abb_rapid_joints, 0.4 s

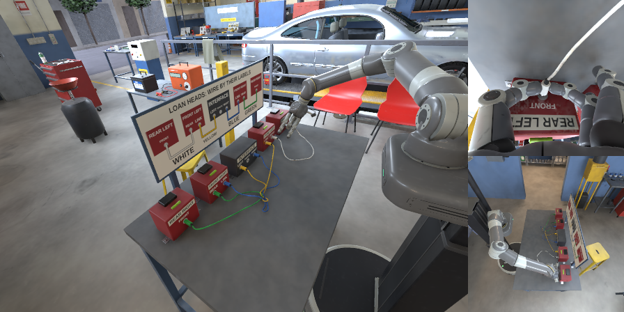R joints 78 78 56 72 -67 51 -127, 606 -483 40, 37 6 -93, -2 100 5, 10, tips 0 -19 157, 30 95 176, 0 15 160, -30 98 175. Torso joints 866. Base. Camera 287 685 679, 44 -69 -58, -87 -49 -8
MoveAbsJ [78.5,78.0,56.5,72.5,-66.7,50.9,-127.4], vmax, fine, tool0;
g_MoveTo 10.3;
Set_thumb [0.0,-19.0,157.3];
Set_index [30.3,95.0,175.8];
Set_middle [0.0,14.6,159.6];
Set_ring [-30.3,97.5,175.4];
Set_torso [866.5];
Set_base [0.0,0.0,0.0];

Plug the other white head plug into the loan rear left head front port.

MoveAbsJ [79.6,78.2,57.0,73.7,-66.4,49.4,-127.2], vmax, fine, tool0;
g_MoveTo 18.0;
Set_thumb [0.0,-23.4,157.4];
Set_index [30.3,97.7,175.1];
Set_middle [0.0,19.3,159.9];
Set_ring [-30.3,98.4,174.5];
Set_base [-0.1,0.0,0.0];
